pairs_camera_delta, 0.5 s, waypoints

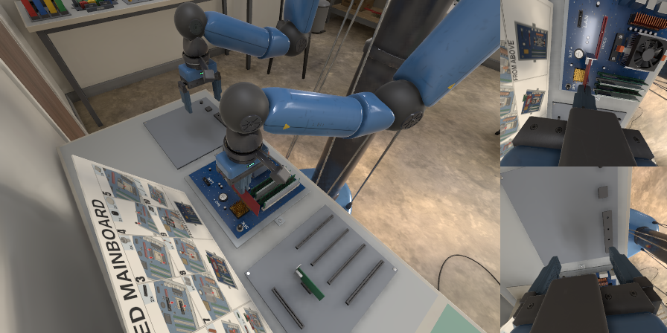R -147 -203 703, -3 62 78, 78 -47 40, 94. L -20 45 519, -5 60 80, 78 -48 40, 1. Base. Camera 556, 3 -62 -78

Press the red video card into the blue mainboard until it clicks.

R: position x=+0 y=+0 z=+0 | L: position x=-38 y=-62 z=+57 rotation rx=+0.6 ry=-0.5 rz=+0.3 grip=-1 | base forward=+0 left=+0 turn_left=+0.0
